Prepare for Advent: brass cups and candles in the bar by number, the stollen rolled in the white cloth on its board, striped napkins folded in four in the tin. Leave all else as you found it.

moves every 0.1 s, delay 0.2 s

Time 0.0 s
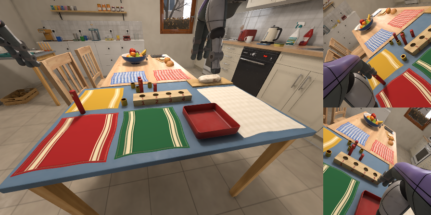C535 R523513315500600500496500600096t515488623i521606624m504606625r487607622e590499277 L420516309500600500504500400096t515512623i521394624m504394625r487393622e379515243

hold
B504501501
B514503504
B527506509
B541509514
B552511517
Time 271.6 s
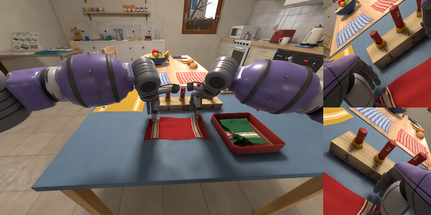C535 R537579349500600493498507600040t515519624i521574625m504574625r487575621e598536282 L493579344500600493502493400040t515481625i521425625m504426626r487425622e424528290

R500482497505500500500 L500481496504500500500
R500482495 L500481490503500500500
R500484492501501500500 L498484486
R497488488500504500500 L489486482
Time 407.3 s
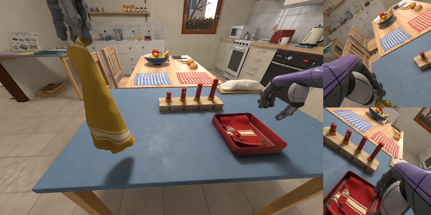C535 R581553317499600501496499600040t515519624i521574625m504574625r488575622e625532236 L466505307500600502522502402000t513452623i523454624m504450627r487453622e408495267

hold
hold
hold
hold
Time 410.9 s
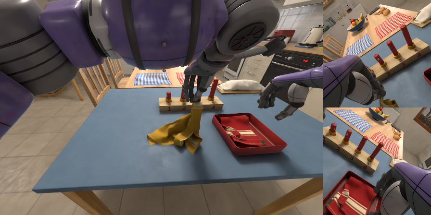C535 R581553317500600501496499600040t515519624i521574625m504574625r488575622e625532236 L530552329499600501510501400000t512452622i523454624m504450627r487453622e459511291

L516518507e513512502
L512515506500502500500e510509501
L510511504e509506500
L507507503500501500500
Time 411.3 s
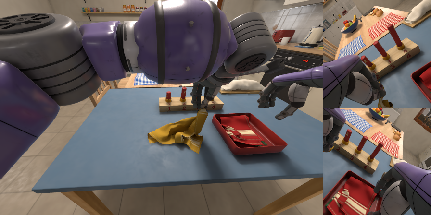C535 R581553317500600501496499600040t515519624i521574625m504574625r488575622e625532236 L538560332500600502506502400000t512452622i523455624m504450627r487453622e465515291

hold
L501501501
hold
hold
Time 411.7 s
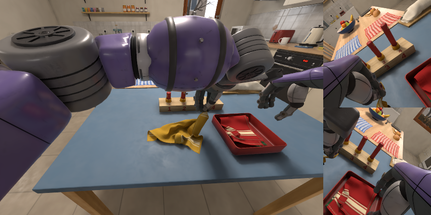C535 R581553317499600501496499600040t515519624i521574625m504574625r488575622e625532236 L540563333500600501505501400000t512452622i523455624m504450627r487453622e467517291

L500501502
L499504505
L498507509
L497509511
L496511514
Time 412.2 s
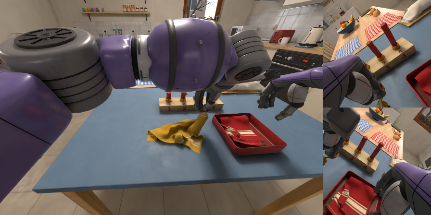C535 R581553317499600501496499600040t515519624i521574625m504574625r488575622e625532236 L540565335500600501505501400000t512452622i523455624m504450627r487453622e467518292

L496513516
L495513517
L495514517
L495514516e498517503
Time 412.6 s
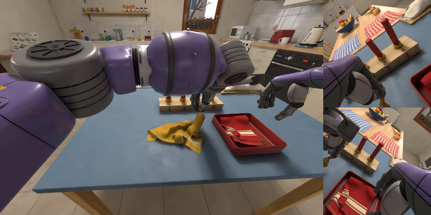C535 R581553317499600501496499600040t515519624i521574625m504574625r488575622e625532236 L538570341500600501505501400000t512452622i523455624m504450627r487453622e467521293

L496513514e500517503
L496511512
L497509509
L497507506
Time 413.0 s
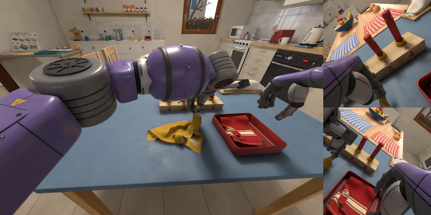C535 R581553317499600501496499600040t515519624i521574625m504574625r488575622e625532236 L537575347500600501505501400000t512452622i523455624m504450627r487453622e467527294

L498505505
hold
hold
hold
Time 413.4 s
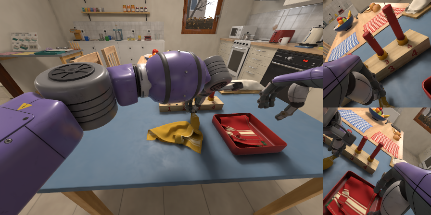C535 R581553317499600501496499600040t515519624i521574625m504574625r488575622e625532236 L536577349500600501505501400000t512452622i523455624m504450627r487453622e467528294

hold
Lt504488495
Lt504497498i498501499m500500498r500493501
Lt503515502i499486503m500490500r499484501
Lt503526502i500474502m500480499r499477500
Lt505527503i501472502m500479499r501483500
Lt504524501i498482499m500486499r501491499
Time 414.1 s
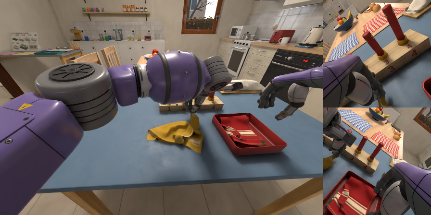C535 R581553317499600501496499600040t515519624i521574625m504574625r488575622e625532236 L536577349500600502505502400000t510453621i522451624m503443627r487442623e467528294

Lt501509500i498492499r501493499
hold
Li500499500
Lt499499500r500499500
